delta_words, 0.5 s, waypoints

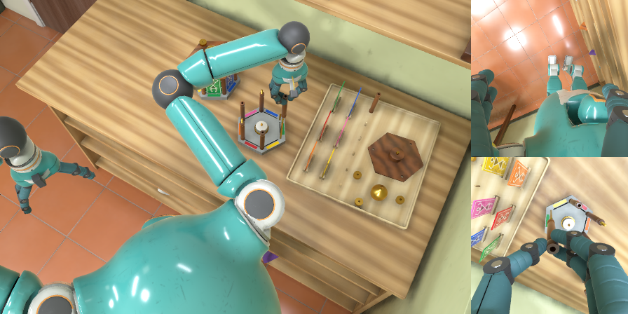R 108 1004 688, 0 100 0, -99 0 -12, 3, tips 0 -10 146, 12 10 147, -12 10 147. L -421 881 371, 0 100 0, 88 0 47, 126, tips 0 75 145, 12 -74 147, -12 -74 147. Base. Camera 1257, -3 89 45, 100 3 0

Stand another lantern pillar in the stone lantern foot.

R down 8 away 2 tipaway 0 close 3t500507497i500495498m500494498 L near 1 tipaway 0 B500500500
